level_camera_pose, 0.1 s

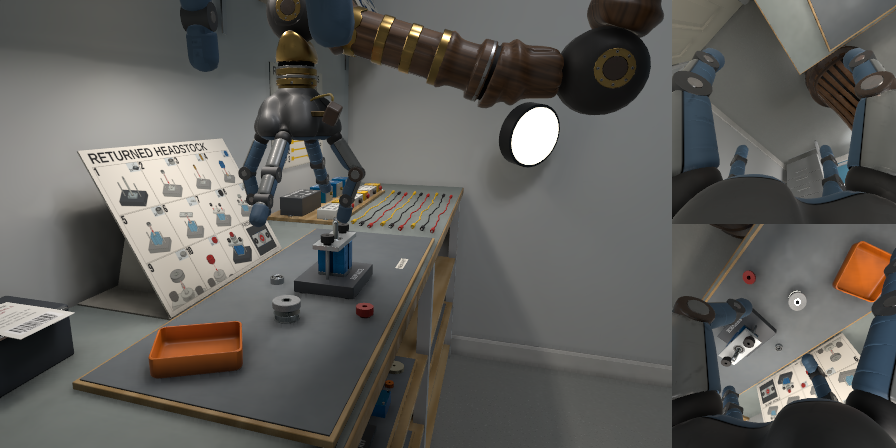R -57 143 710, 0 100 0, -96 0 27, 107, tips 0 -71 179, 146 0 157, 0 56 179, -144 0 160. L -112 -47 249, 0 100 0, 15 0 99, 195, tips 0 110 179, 110 0 179, 0 -110 179, -110 0 179. Base. Camera 322, 0 23 97, 100 0 0
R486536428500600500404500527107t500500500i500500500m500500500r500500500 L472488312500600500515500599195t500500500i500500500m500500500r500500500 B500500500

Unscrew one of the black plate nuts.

R488536431500600499411500546086t500512500m500488500r497500498
